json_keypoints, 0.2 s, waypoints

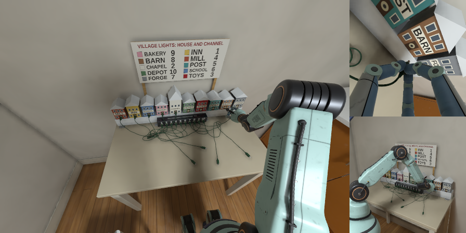R 611 -298 917, 87 -13 -48, 11 -89 45, 1, tips 0 -12 145, 1 1 140, -11 7 146. Base. Camera 54 198 1503, 69 -10 -71, -14 -99 0
{"arm": {"points": [507.6, -282.2, 975.4, 610.2, -288.6, 912.6, 612.6, -307.7, 922.1], "thumb": [0.0, -11.9, 145.2], "index": [1.3, 0.6, 140.1], "middle": [-10.6, 7.3, 145.8]}, "base": [0.0, 0.0, 0.000]}

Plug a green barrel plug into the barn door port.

{"arm": {"points": [519.2, -292.1, 969.9, 620.8, -286.6, 905.0, 625.9, -308.5, 915.9], "thumb": [0.0, 5.4, 134.9], "index": [-9.6, -5.9, 131.8], "middle": [8.8, -10.0, 130.4]}, "base": [0.2, 0.0, 0.000]}
